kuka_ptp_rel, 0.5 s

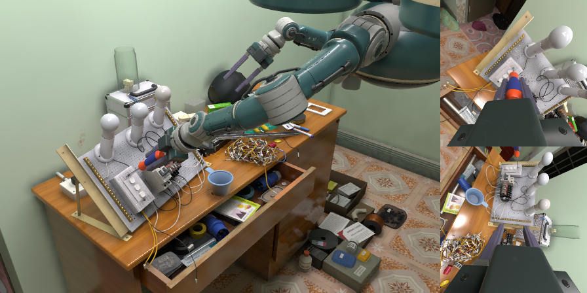R joints 53 8 -57 88 -137 64 128, 439 96 431, 43 57 -69, 75 19 63, 42. L joints 12 77 -43 85 -147 15 -74, 410 468 329, 74 13 -66, 62 -51 60, 25. Torso joints 684. Camera -317 1025 909, 56 -65 -51, -75 -66 0

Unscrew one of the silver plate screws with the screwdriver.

R: PTP_REL {A1 -0.02, A2 0.01, A3 0.00, A4 -0.05, A5 0.00, A6 -0.05, A7 -0.05}
L: PTP_REL {A1 -13.00, A2 -7.31, A3 20.78, A4 0.78, A5 4.78, A6 5.11, A7 48.97}
L: GRIP(0.0)
